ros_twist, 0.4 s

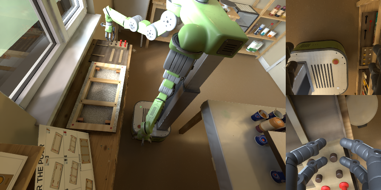R 555 -540 839, 0 0 -100, -26 -97 0, 22, tips 19 -19 147, 18 19 146, -18 18 146, -18 -19 147. L 148 348 572, 0 0 -100, 99 -11 0, 126, tips 18 74 147, 18 -74 147, -18 -74 147, -18 74 147. Base. Camera 276 654 1636, -9 -57 -82, -99 -5 14

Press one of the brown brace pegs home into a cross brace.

right_twist: {linear: {x: 0.000, y: 0.000, z: -0.011}, angular: {x: 0.00, y: 0.00, z: 0.00}}
right_gripper: {position: 0.018}
right_thumb: {thumb_x: 0.000, thumb_y: 0.007, thumb_z: 0.000}
right_index: {index_x: 0.000, index_y: -0.004, index_z: 0.002}
right_middle: {middle_x: 0.000, middle_y: -0.006, middle_z: 0.002}
right_ring: {ring_x: 0.000, ring_y: 0.008, ring_z: 0.000}
left_twist: {linear: {x: 0.000, y: 0.000, z: 0.000}, angular: {x: 0.00, y: 0.00, z: 0.00}}
left_gripper: {position: 0.126}
left_thumb: {thumb_x: 0.000, thumb_y: 0.000, thumb_z: 0.000}
left_index: {index_x: 0.000, index_y: 0.000, index_z: 0.000}
left_middle: {middle_x: 0.000, middle_y: 0.000, middle_z: 0.000}
left_ring: {ring_x: 0.000, ring_y: 0.000, ring_z: 0.000}
cmd_vel: {linear: {x: 0.000, y: 0.000}, angular: {z: 0.000}}
